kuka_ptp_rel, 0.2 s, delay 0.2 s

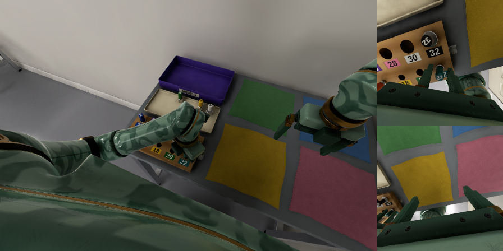R joints 115 40 -122 117 -108 79 -129, 412 -181 182, 0 0 -100, -1 -100 0, 110. L joints 23 23 -49 124 145 156 145, 306 112 52, -1 0 -100, -50 -87 0, 35. Torso joints 358. Base. Camera 122 26 578, 48 20 -86, 39 -92 0

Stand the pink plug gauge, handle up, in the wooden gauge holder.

L: PTP_REL {A1 2.55, A2 0.82, A3 -1.14, A4 1.24, A5 0.20, A6 3.12, A7 -0.15}
